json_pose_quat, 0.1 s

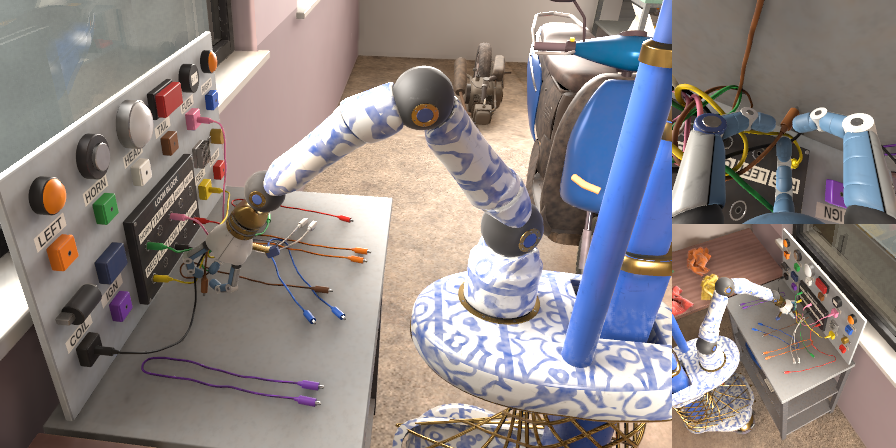R 643 59 45, 53 -5 -84, 11 99 1, 23, tips 0 -19 132, 17 10 132, -17 10 132. Base. Camera 264 972 742, 11 -85 -51, -99 -13 1
{"arm": {"position": [0.643, 0.059, 0.045], "rotation": [0.279, 0.053, 0.959, -0.010], "gripper": 0.023, "thumb": [0.000, -0.019, 0.132], "index": [0.017, 0.010, 0.132], "middle": [-0.017, 0.010, 0.132]}, "base": [0.000, 0.000, 0.000]}

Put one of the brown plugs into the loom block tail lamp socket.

{"arm": {"position": [0.649, 0.058, 0.046], "rotation": [0.266, 0.081, 0.960, -0.018], "middle": [-0.018, 0.010, 0.133]}}
